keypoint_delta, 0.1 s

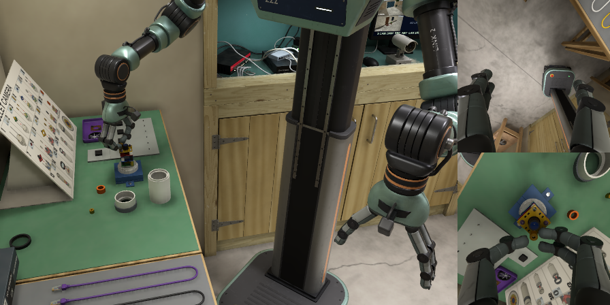R -302 691 1126, -2 100 -3, -46 -4 -89, 13, tips 0 -16 129, 12 15 131, -12 14 130. L 271 538 544, 0 100 0, -82 0 58, 126, tips 0 75 145, 12 -74 147, -12 -74 147. Base. Camera 1627, 1 53 85, 100 -3 0

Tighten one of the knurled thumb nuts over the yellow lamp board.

R500500501498500495502500503t500500500i500501500m500500500 L500500500 B500500500
